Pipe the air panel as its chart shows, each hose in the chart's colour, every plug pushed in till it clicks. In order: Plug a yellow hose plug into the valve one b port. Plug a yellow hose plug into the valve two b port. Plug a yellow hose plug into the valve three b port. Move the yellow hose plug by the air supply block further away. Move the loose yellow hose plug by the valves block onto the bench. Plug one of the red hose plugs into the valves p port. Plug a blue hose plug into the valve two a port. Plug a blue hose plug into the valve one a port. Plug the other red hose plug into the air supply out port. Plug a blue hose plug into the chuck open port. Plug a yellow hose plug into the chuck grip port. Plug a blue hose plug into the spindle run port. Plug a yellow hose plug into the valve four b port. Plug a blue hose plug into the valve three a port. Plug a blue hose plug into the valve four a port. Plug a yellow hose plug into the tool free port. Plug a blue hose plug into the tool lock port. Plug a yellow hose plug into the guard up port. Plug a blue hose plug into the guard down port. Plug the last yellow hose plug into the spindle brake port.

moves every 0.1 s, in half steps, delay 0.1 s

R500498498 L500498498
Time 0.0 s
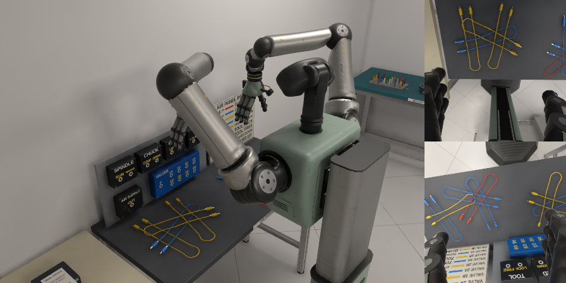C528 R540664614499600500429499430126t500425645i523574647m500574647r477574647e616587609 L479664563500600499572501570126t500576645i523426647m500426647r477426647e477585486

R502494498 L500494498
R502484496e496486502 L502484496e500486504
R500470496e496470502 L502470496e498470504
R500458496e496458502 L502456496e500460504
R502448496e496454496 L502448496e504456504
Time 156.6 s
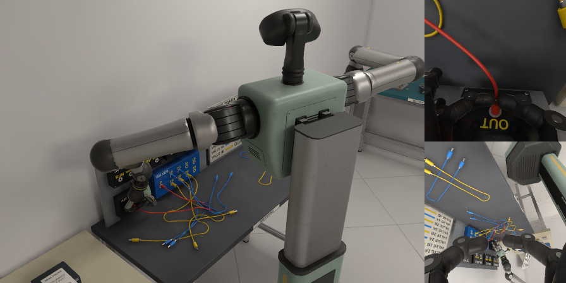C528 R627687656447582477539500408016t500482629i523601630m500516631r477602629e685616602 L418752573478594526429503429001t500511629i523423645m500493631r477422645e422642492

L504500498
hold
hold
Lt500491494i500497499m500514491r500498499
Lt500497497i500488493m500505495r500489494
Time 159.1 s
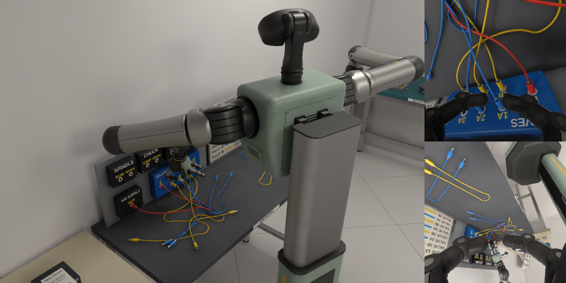C528 R627687656447582477539500408016t500482629i523601630m500516631r477602629e685616601 L464735606494593536405505471016t500517629i523397629m500484630r477398629e425644523

L591502581502532500500
L589506581502532498500
L589516581504532498500e555516585
L587528579504530498500e561516582
L578546572502528498500
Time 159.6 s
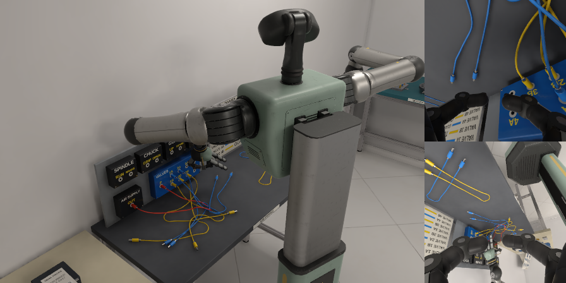C528 R627687656447582477539500408016t500482629i523601630m500516631r477602629e685616601 L489737629505592538400505501016t500517629i523397629m500484630r477398629e437649547

L567570562502524498500
L543584547502518498500
L511582529502510500500
L492570515
L489546505
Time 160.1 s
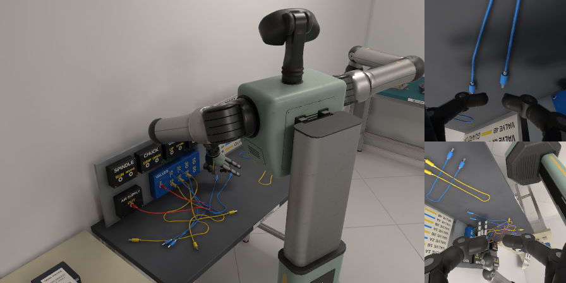C528 R627687656447582477539500408016t500482629i523601630m500516631r477602629e686616601 L504755645514592537402506520016t500517629i523397629m500484630r477398629e454658561

L492528501
hold
L498500498
hold
hold
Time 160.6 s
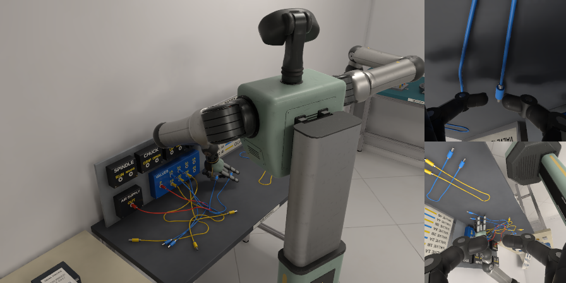C528 R627687656447582477539500408016t500482629i523601630m500516631r477602629e686616601 L503762646514592537402506520016t500517629i523397629m500484630r477398629e456662562

hold
hold
L498498496
hold
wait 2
L496516498
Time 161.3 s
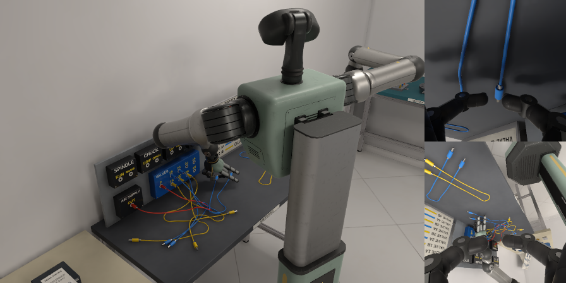C528 R627687656447582477539500408016t500482629i523601630m500516631r477602629e686616601 L503762646514592537402506520016t500517629i523397629m500484630r477398629e456662562

L494532499
L496532500
L498522500
hold
L500502496
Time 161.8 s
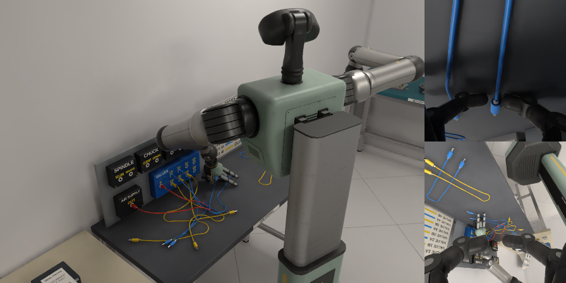C528 R627687656447582477539500408016t500482629i523601630m500516631r477602629e686616601 L502769647514592537402506520016t500517628i523397629m500484630r477398629e459665562

hold
Lt500501501
Lt500500501m500502500
Lt500496500m500505500
hold
Lm500505500
Lt500497501m500505500
Lt500497501m500505500
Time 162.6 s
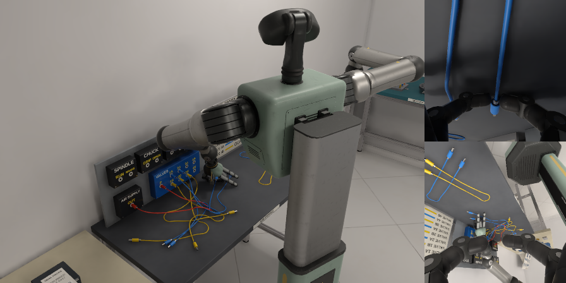C528 R627687656447582477539500408016t500482629i523601630m500516631r477602629e685616601 L502769647513592537402506520007t500514628i523397629m500489631r477398629e459665562

Lt500497501m500505500
Lt500500499m500503498
L500500496t500499498i500502502m500505496r500502501
L503490494t500497498i500503503m500506496r500503503
L507474491i500504503r500504503
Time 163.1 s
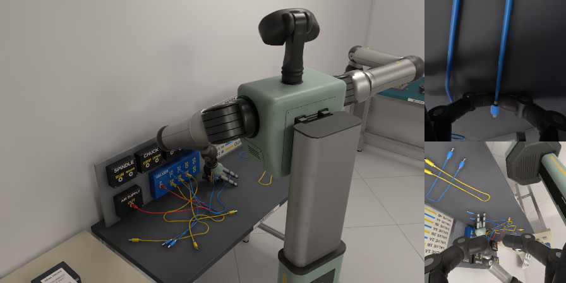C528 R627687656447582477539500408016t500482629i523601630m500516631r477602629e685616601 L502769647513592537402506520003t500512628i523398629m500492630r477399630e459665562

L512452487i500505504m500506498r500506505e481474504
L512434481500498500500t500496499i500506505m500507497r500506505
L503414476498494500500t500495498i500506505m500508496r500506505
L487404474498488500500i500506505r500507505
L466406464498480500500t500494497i500505504m500510495r500505503
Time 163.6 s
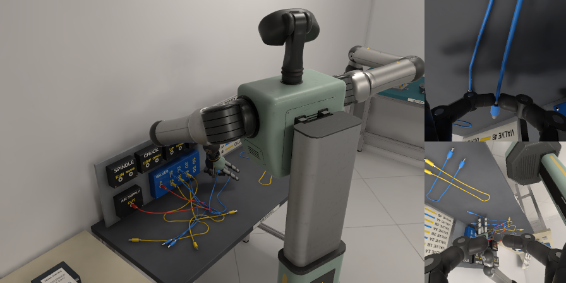C528 R627687656447582477539500408016t500482629i523601630m500516631r477602629e686616601 L504755643513592537402506518002t500512629i523405636m500493631r477406636e452658560

L450422448496470502500m500510494r500503502
L437432438496464502500t500493496m500511493r500504502e452466462
L431444434496460500500t500492495m500512492e455468458
L432452426496458500500i500499499m500513492
L437456422494458499500t500491495m500514491r500503502
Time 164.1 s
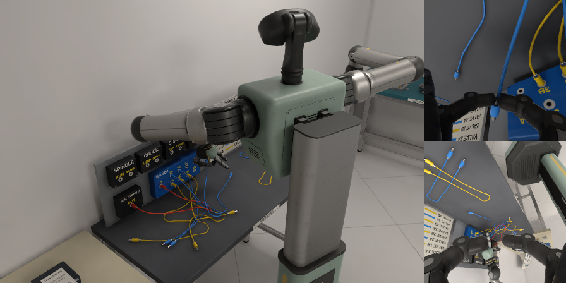C528 R627687656447582477539500408016t500482629i523601630m500516631r477602629e686616601 L490735629501593537401506489001t500512629i523411640m500493631r477414641e438649550

L439458418494456499500r500504502
L439458416494456499500t500490494m500515490e468456462
L439458416494456499500e467430468
L437458416494456499500i500497498m500516489r500503501e471416468
L433460420494456497500e474412461
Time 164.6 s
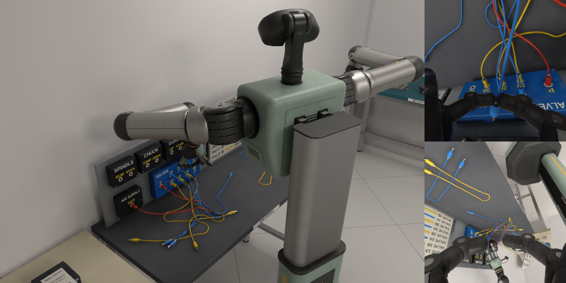C528 R627687656447582477539500408016t500482629i523601630m500516631r477602629e685616601 L473723608488594531413505451001t500512629i523414642m500493631r477418643e428638537

L427464433494458497500r500503501e479416459
L426474463494468497500e486438468
L430484494496480500500e493468477
L450496512498490500500t500491495m500514491e497492494
L470500517t500494497i500498499m500509494r500501501
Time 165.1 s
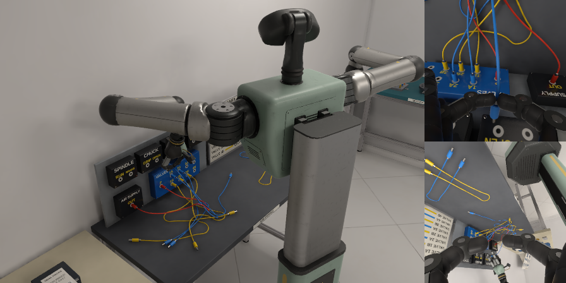C528 R627687656447582477539500408016t500482629i523601630m500516631r477602629e685616601 L454715595481596522433504426001t500512629i523414642m500493631r477422645e423621527

L485500508t500495497m500508495
hold
hold
hold
hold
